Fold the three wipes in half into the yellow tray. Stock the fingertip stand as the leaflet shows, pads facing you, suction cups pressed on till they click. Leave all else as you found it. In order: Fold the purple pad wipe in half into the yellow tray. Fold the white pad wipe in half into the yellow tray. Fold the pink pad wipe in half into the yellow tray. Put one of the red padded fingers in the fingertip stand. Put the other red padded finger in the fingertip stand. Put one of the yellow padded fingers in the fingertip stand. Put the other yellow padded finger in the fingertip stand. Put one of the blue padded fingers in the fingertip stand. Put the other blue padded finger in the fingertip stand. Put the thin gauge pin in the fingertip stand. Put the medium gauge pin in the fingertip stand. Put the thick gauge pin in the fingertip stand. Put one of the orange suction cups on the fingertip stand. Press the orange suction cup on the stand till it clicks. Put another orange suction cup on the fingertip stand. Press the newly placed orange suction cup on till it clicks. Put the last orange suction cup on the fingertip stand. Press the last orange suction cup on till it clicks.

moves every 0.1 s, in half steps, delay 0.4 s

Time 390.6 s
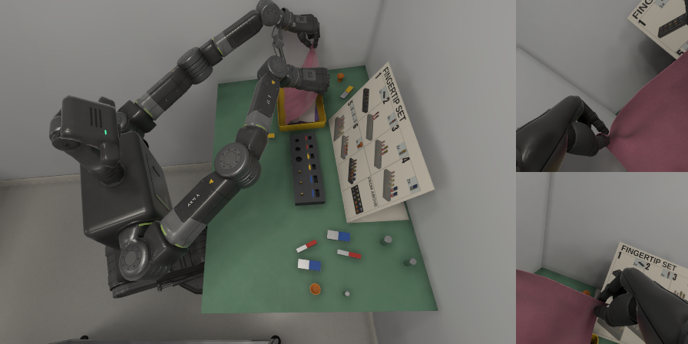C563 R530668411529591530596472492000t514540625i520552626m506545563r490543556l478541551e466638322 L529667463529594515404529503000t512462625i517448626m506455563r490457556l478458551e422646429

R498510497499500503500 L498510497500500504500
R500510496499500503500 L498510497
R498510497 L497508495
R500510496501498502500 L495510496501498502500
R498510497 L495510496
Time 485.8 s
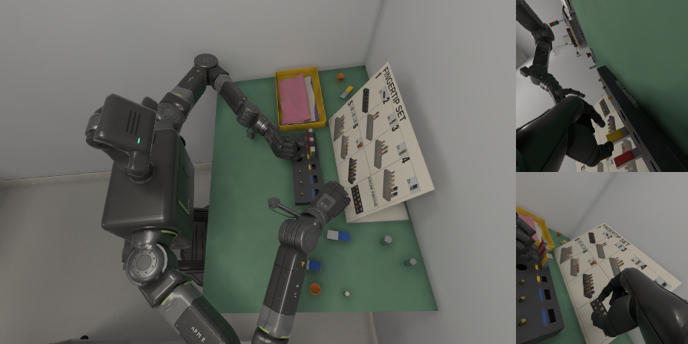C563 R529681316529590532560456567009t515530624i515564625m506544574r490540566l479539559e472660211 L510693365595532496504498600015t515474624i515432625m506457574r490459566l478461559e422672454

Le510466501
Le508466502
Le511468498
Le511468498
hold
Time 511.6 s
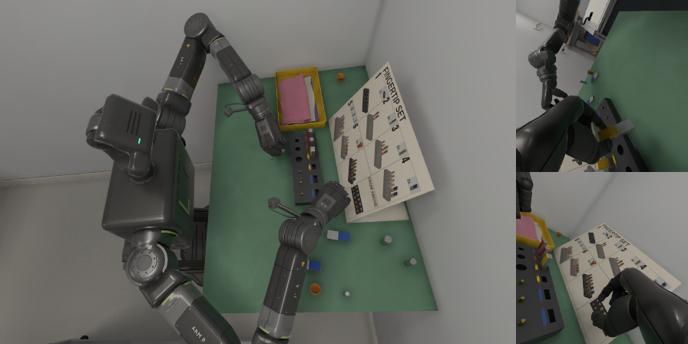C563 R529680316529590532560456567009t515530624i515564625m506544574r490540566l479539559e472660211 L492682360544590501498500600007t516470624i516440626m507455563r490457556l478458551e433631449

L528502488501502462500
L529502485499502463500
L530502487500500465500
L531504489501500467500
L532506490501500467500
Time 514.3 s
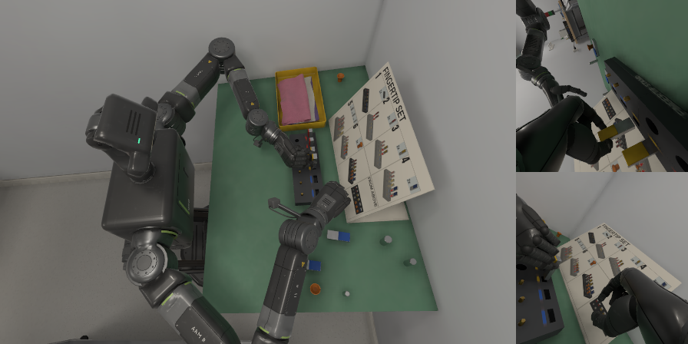C563 R529680316529590532560456567009t515530624i515564625m506544574r490540566l479539559e472660211 L518689353594535500501497600007t516470624i516440626m507455563r490457556l478458551e444653447

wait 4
L499498498
L499500498
L500502500
L498502501
hold
L497500499
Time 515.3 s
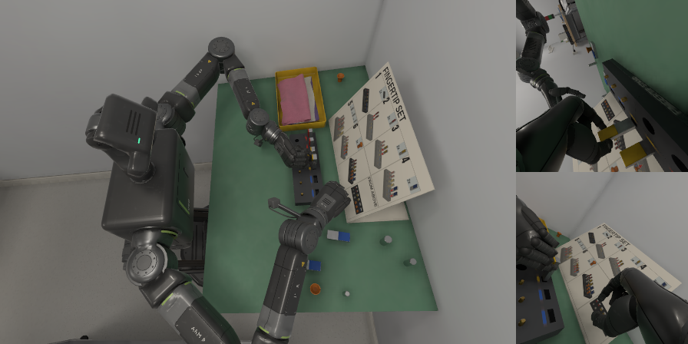C563 R529680316529590532560456567009t515530624i515564625m506544574r490540566l479539559e472660211 L518689353594535499503496600007t516470624i516440626m507455563r490457556l478458551e444653447

hold
L499502498
L500502500
L497504499
L497506499
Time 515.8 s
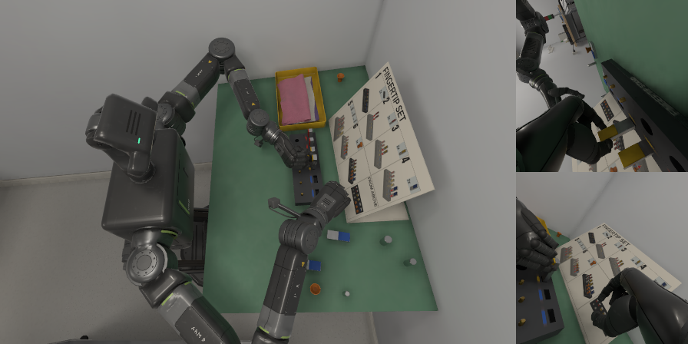C563 R529680316529590532560456567009t515530624i515564625m506544574r490540566l479539559e472660211 L518690353594535499503496600007t516470624i516440626m507455563r490457556l478458551e444653447

L497506499
L498506501
L498506501e502498499
L498506501
L497504499
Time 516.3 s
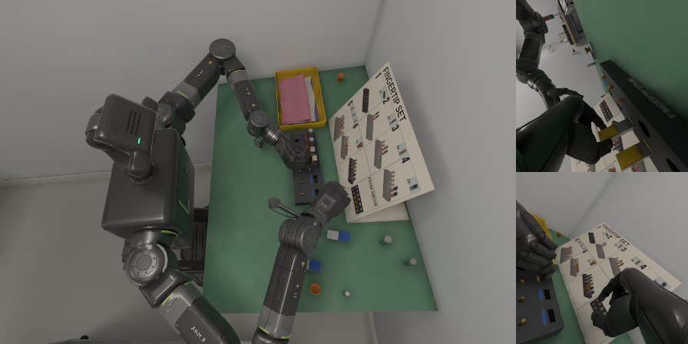C563 R529680316529590532560456567009t515530624i515564625m506544574r490540566l479539559e472660211 L518691352594535499503496600007t516470624i516440626m507455563r490457556l478458551e444654447

L497506499
L497506499
L499506498
L499506498
L497506499
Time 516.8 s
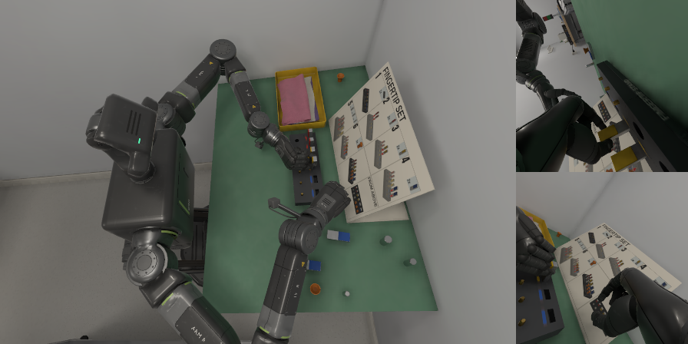C563 R529680316529590532560456567009t515530624i515564625m506544574r490540566l479539559e472660211 L519693353594535499502496600007t516470624i516440626m507455563r490457556l478458551e445655447

L498506501
L498504501
L498498501
hold
hold
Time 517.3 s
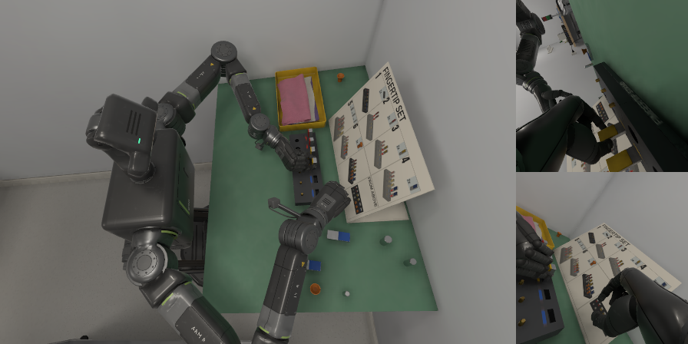C563 R529680316529590532560456567009t515530624i515564625m506544574r490540566l479539559e472660211 L519695352594535499503496600007t516470624i516440626m507455563r490457556l478458551e445656446

hold
hold
hold
Lt501489497i502511497
Lt501495499i501505499
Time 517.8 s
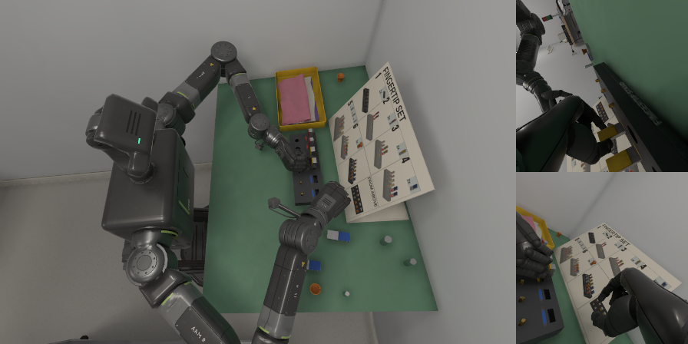C563 R529680316529590532560456567009t515530624i515564625m506544574r490540566l479539559e472660211 L518695353594535499503496600007t515470624i516440626m507455563r490457556l478458551e445657446

Lt500501500i500500499
Li500499500
Lt500502500i500499500
Lt500502500i499498500
Lt500504500i499496500m500500501
Li500495500m500499503r500502504l500501501
Lt500501500m500501506r500501504l501502505
Lt500499500m499501504r500501507l500501504
Lm499501506r500501505l501501506
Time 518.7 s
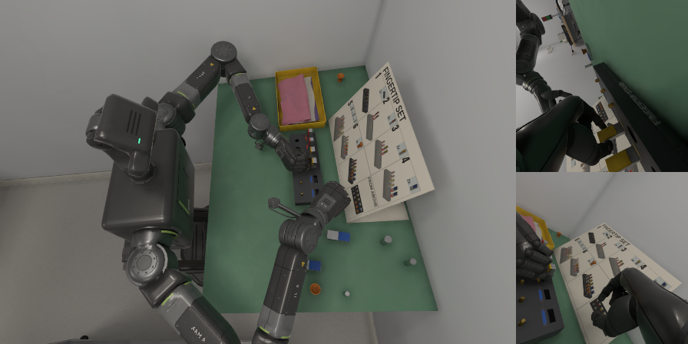C563 R529680316529590532560456567009t515530624i515564625m506544574r490540566l479539559e472660211 L518696353593535499502496600011t515472624i515437626m507455563r490457556l478458551e445657447

Lm500501505r500501505
Lm500501504r500500502l501501504
Lm500500502r500500501
Ll500500501
Lm500500501
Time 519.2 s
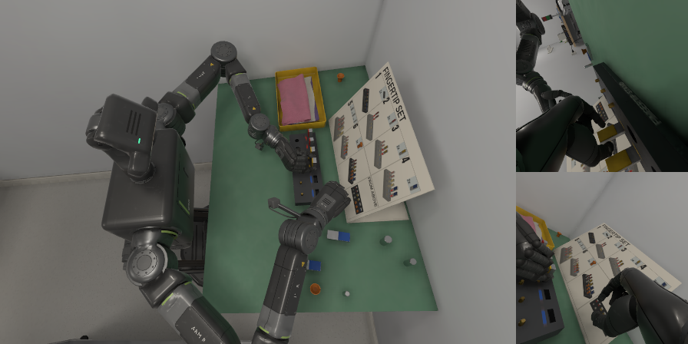C563 R529680316529590532560456567009t515530624i515564625m506544574r490540566l479539559e472660211 L518696353594535499502496600015t515474624i515432626m506456569r490459563l478460556e445657447

Lm500500501
hold
R498498497t500494500i500506500 L495496499
R499500491498496504500t500489500i500511500 L483492499
R500502484497492507500 L470484501
R502504473496486512500 L463478504497500502500
R505506465493482516500 L466474506492498507500
R509508460491480520500 L475470508489494513500
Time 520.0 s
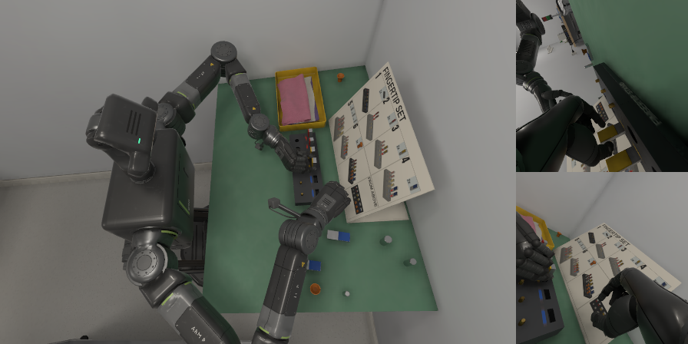C563 R529681315529590532560457568017t515524624i516570625m506544574r490540566l479539559e472659211 L517695352594535499503496600014t515474624i515432626m506457574r490460566l479461560e444656447

R511512456492476521500 L486466511487492517500
R511514456492474521500 L491466512483490519500
R511514456490474522500 L494466513482490520500
R510512462490476522500 L495466515480490521500
R510512466492478521500 L497468518481490523500
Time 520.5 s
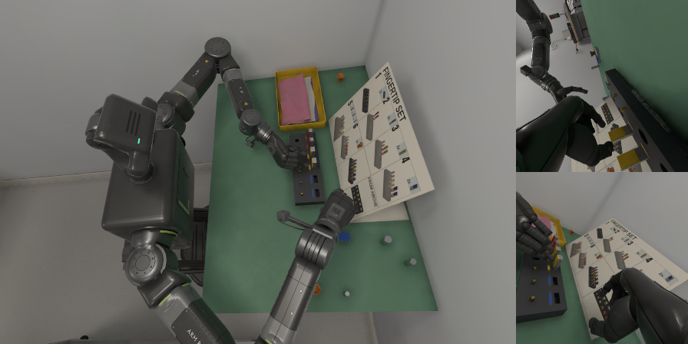C563 R530683308514594530555468577025t515519624i516575625m506544574r490540566l479539559e470657209 L511690354591541499500501600014t515474624i515432626m506457574r490460566l479461560e440654449

R509514472492480519500 L501476521479490524500
R510512478494482513500 L503482521479488524500
R509512483494486510500 L506488522478488525500
R507512489496490509500 L507488524478488525500
R507512491496492509500 L508492525478490525500
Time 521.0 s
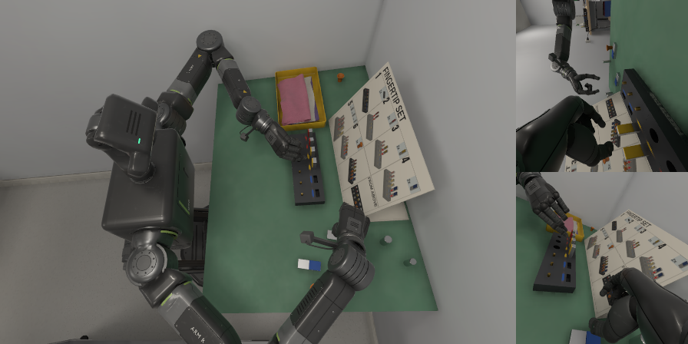C563 R532687298491597524543482589025t515519624i516575625m506544574r490540566l479539559e473658211 L510683358583556499491516598014t515474624i515432626m506457574r490460566l479461560e435648451

R505512492496492509500 L507494524479490524500e486478504
R505510492497490507500 L507494524480488526500e488480503
R507510491497490507500e505500513 L509494523479488527500e489482502
R508510493497492507500e514498520 L507494524479488527500
R508512493495492508500e515498521 L510494524478488525500
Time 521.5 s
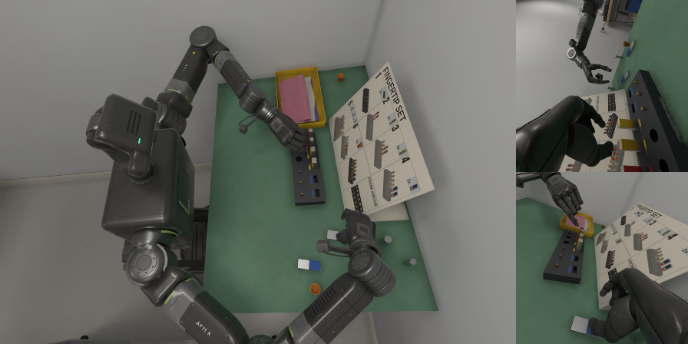C563 R534690295480596519535489593025t515519624i516575625m506544574r490540566l479539559e477660216 L511682363570571494477531592014t515474624i515432626m506457574r490460566l479461560e431645453

R508510493495492508500 L509492523479488524500
R506510494497492507500 L509494523479490524500
R506510494497492507500 L506496522480490521500
R505510492497492507500 L506496522482490520500
R505508492497494507500 L504496519483492519500
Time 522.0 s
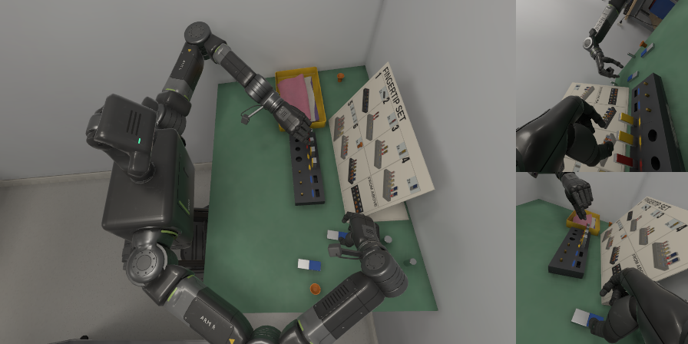C563 R536693293473595514528494596025t515519624i516575625m506544574r490540566l479539559e480660221 L513681368554583486460540583014t515474624i515432626m506457574r490460566l479461560e427641454

R504508495499494505500 L505496516485492518500
R502506496498496504500 L505498513486494515500
R502506496498496504500 L504496511489494513500
R501504495498496504500 L502496511490494511500
R501504497 L501496509492494510500
